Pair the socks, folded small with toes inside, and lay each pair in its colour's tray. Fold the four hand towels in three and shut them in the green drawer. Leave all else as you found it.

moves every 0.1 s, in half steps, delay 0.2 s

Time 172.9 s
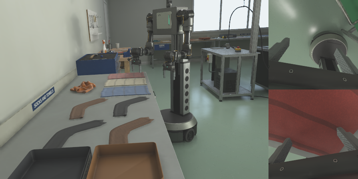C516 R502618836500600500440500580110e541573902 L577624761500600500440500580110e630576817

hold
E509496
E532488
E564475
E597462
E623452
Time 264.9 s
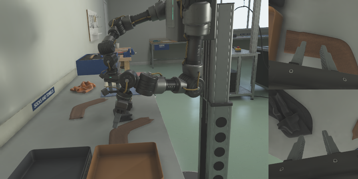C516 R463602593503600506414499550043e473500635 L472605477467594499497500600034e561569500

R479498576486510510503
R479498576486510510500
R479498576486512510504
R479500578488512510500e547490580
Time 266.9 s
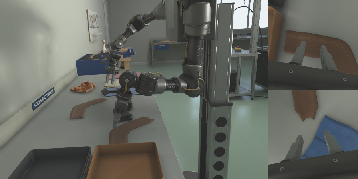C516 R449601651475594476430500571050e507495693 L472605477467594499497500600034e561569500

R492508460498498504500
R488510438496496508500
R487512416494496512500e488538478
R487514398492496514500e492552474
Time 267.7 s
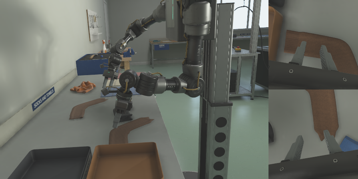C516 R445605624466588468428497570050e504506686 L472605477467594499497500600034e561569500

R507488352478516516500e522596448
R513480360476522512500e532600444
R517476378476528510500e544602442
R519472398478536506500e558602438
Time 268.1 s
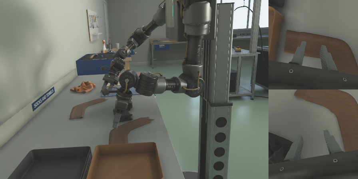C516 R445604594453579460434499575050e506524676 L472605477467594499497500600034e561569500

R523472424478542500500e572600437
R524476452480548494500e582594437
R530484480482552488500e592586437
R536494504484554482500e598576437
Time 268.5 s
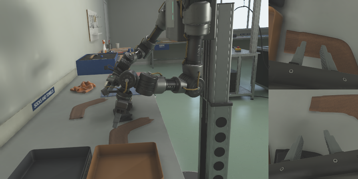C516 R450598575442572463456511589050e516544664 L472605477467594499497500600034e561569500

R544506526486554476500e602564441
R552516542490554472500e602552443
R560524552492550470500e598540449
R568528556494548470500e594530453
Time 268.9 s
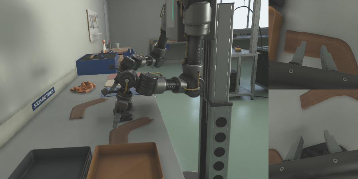C516 R457598577441578477494524597050e536560651 L472605477467594499497500600034e561569500

R570530556496544470500
R570530552498538472500
R562526548498532474500
R554520540500524478500
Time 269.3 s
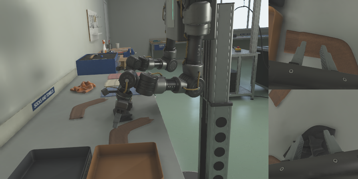C516 R472604588454589491531526591050e557567640 L472605477467594499497500600034e561569500

R544516528500518484500
R528510516500512490500
R512504508
R502500502
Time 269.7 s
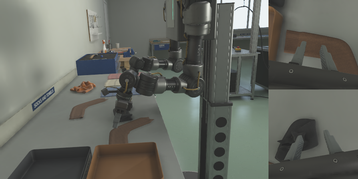C516 R482608596466594496549521585050e568568635 L472605477467594499497500600034e561569500

hold
hold
R500500500500500500491
R498502500
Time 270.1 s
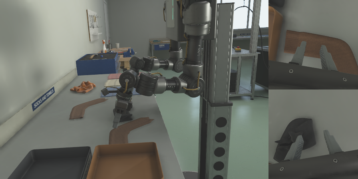C516 R483608596467594497550520584050e569568634 L472605477467594499497500600034e561569500

R498506498
R496510498
R498512498
R498512500
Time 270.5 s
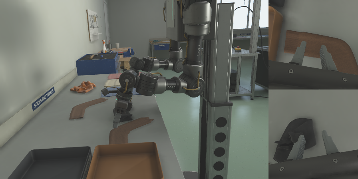C516 R483609596467594497550520584041e569568634 L472605477467594499497500600034e561569499

R498512498
R498512498
R498512498
R498510498
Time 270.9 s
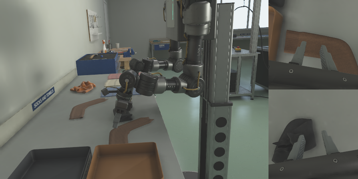C516 R482611596467594497550520584041e568568635 L472605477467594499497500600034e561569499

R498510498500500500491
R498512498
R498512498
R498512498
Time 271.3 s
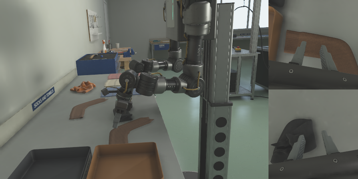C516 R482613595467594497550520584041e567568635 L472605477467594499497500600034e561569499

R498512496
R498512496
R498510498
R496510500
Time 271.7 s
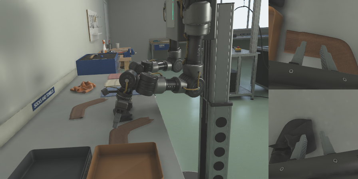C516 R481616595467595497550520584032e566568636 L472605477467594499497500600034e561569499

R498512500
R498512498
R500512498
R498510498
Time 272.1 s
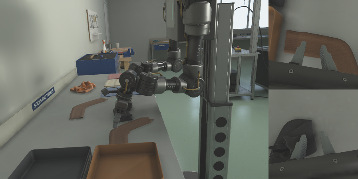C516 R481618595467595497550520584032e566568636 L472605477467594499497500600034e561569499

R500512498
R500512498
R500512498
R498510498
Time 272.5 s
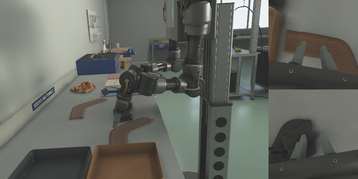C516 R481621594468595497550520584032e565568636 L472605477467594499497500600034e561569499

R500510500
R500508500
hold
hold
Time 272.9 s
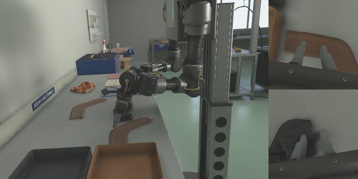C516 R480623594467595497550520584032e564568637 L472605477467594499497500600034e561569499

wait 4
R500502500
R498504500
R498504500
R498504500
hold
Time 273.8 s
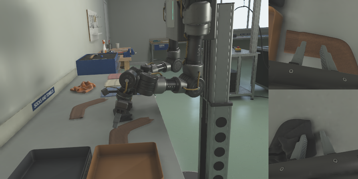C516 R480624594467594497550520584032e564568637 L472605477467594499497500600034e561569499

R500504500
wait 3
R500498500
R500494500
R500492500
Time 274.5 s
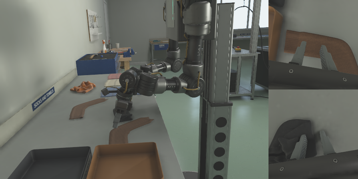C516 R480624594467594497550520584032e564568637 L472605477467594499497500600034e561569499

R502490500
R502490500
R502488500502500500504
R500488500
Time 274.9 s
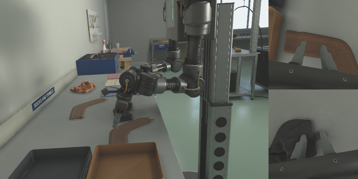C516 R480623594467594497550520584032e564568636 L472605477467594499497500600034e561569499

R500488500500500500508
R498492496500500500500
R498494494502500498504
R496496494
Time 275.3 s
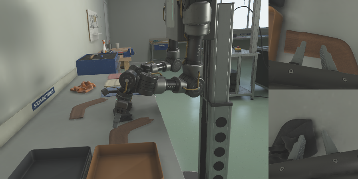C516 R480620594467595497550520584040e564568637 L472605477467594499497500600034e561569500

R494498494
R496502496502502500500
R498504498
R500508500
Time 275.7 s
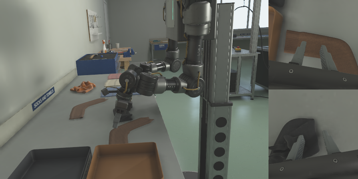C516 R480620593468595498550518584044e562568637 L472605477467594499497500600034e561569500

R500510500500500498500
R502512498
R500512498
R500512500502500500500
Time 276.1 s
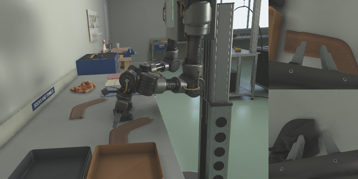C516 R479621592469595499551517584044e560568638 L472605477467594499497500600034e561569499

R500512502
hold
R500504500
hold
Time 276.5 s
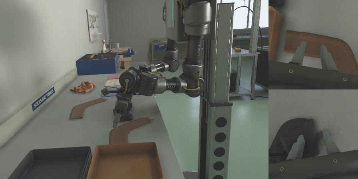C516 R479624592469595500551516584044e559568638 L472605477467594499497500600034e561569499

hold
hold
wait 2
R500502500
hold
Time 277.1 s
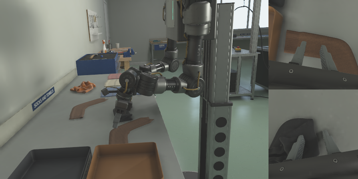C516 R479624592469595500551517584044e559568638 L472605477467594499497500600034e561569499

R500504500
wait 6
R498504500500500500490
R496504496
R494502492500500500485
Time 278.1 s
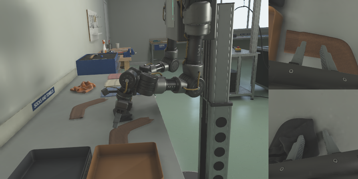C516 R479624592469595500551516584044e559568638 L472605477467594499497500600034e561569499

R494500490
R494502490500500500490
R494502490
R494502492500500500492
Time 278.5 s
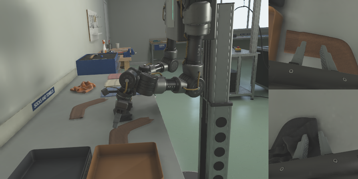C516 R478624591469595500551516584019e558568637 L472605477467594499497500600034e561569499

R494502490
R494502492
R496502494
hold
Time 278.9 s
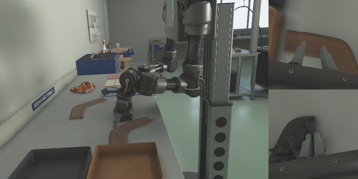C516 R477624589469595500551517584007e556568636 L472605477467594499497500600034e561569499

R500504500
R500504500
hold
hold
hold
R500504500
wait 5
R500506500
hold
R500504500
hold
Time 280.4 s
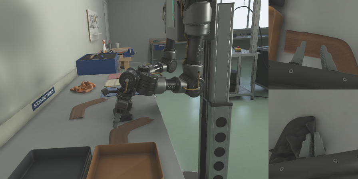C516 R477624588469595500551517584007e555568636 L472605477466594499497500600034e561569499

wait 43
R500490494502496498500
R498480486502490496500
R496472480502486498495
R498472478504486498500
R498470478504486498500
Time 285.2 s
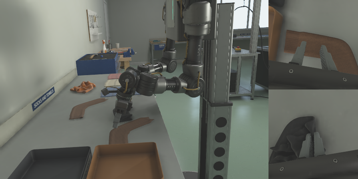C516 R477622587470595500549516586006e555568635 L472605477467594499497500600034e561569500

R498470476502488498500
R500472476502488498500
R498472474504486496500
R498470472508484496500
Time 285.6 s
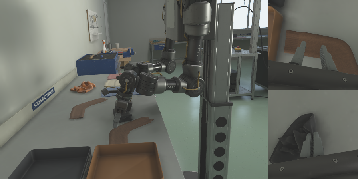C516 R476616582471596499540513591004e553568632 L472605477467594499497500600034e561569500

R498470472510482496500
R498470470512482498500
R496470466512482498500
R496470464512482496500
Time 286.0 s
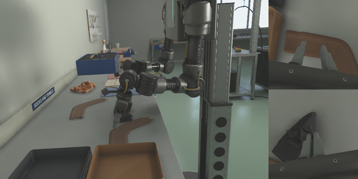C516 R476610577473596501531508595004e548568628 L472605477467594499497500600034e561569499

R498474464512482496500
R500480464512482496500
R500488464512482496500
R500496466512482498500
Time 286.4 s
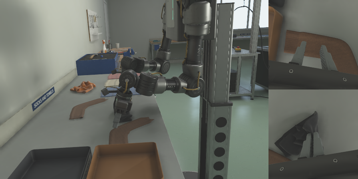C516 R475604570475597505518499598004e541567623 L472605477467594499497500600034e561569499

R500502466512482500500
R502510466512482500500
R502514466512482500500
R502518466512482500500
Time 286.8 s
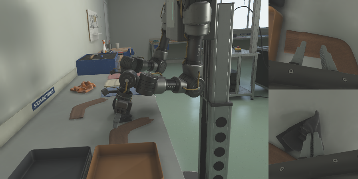C516 R475603563475596511506490599004e534565619 L472605477467594499497500600034e561569499

R502520466510482500500
R502520466510482500500
R504522468512482500500
R502524468512482502500
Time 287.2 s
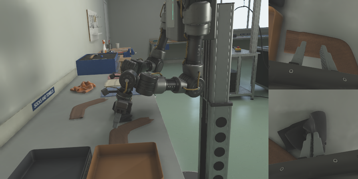C516 R476606556473595516493482598004e529563614 L472605477467594499497500600034e561569499

R502526468508482502500
R502528468508482502500
R504532472508482502500
R502534470508482504500
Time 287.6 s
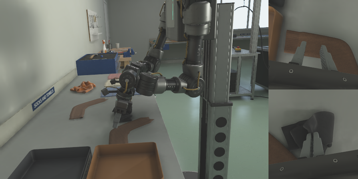C516 R476611549469593520482474595004e524561609 L472605477467594499497500600034e561569499

R502534472506484502500
R502522482504490502500
hold
hold
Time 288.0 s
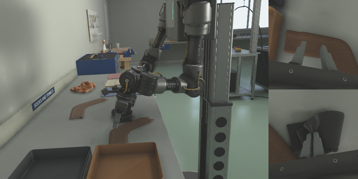C516 R477618543465591521471468590004e521559604 L472605477467594499497500600034e561569499

hold
hold
hold
hold
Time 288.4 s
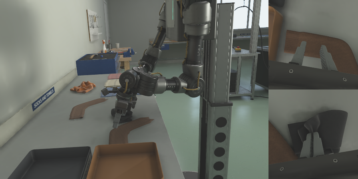C516 R477619542464591521470467590004e520559604 L472605477467594499497500600034e561569499

R500502496504502500500
R502504494506502502500
R502504490506502504500
R502506490506500504500
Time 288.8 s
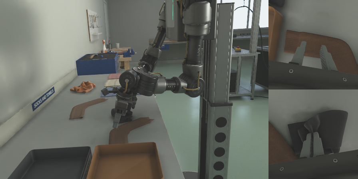C516 R477620542464591523470466589004e520558603 L472605477467594499497500600034e561569499

R502506488506502502500
R504506492506502502500
hold
hold
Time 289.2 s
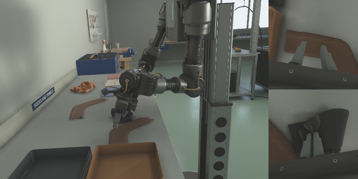C516 R477621540463589527473461588004e519557599 L472605477467594499497500600034e561569499

hold
R500502500
hold
hold
R500500500
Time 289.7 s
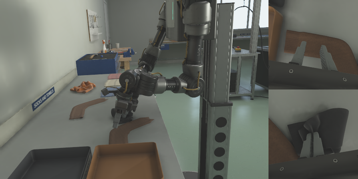C516 R478621540462588528473461588004e519556597 L472605477467594499497500600034e561569499

R500500500500500500510
R502500498500500500506
R502500496500498500515
R502500494
R502500492500500500518
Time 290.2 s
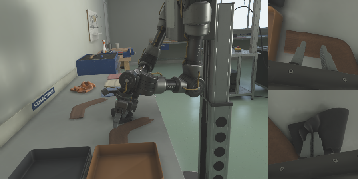C516 R478621540462588528473460588004e519556597 L472605477467594499497500600034e561569499

R504498490
R504486486496498500500
R506466480492496498500
R508448478488496494500
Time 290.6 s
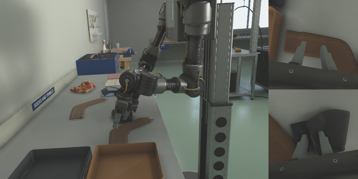C516 R478621538462588528472460588028e519556596 L472605477467594499497500600034e561569499

R508438476486496494500
R504444486488496496504
R498458500488494496500
R492472520488492496500
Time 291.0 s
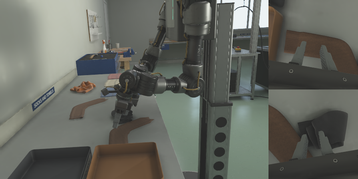C516 R480612533464591520469468589028e521557597 L472605477467594499497500600034e561569500

R486478536488490498500
R484480552488490498503
R480480564488492498500
R475482574488492498500
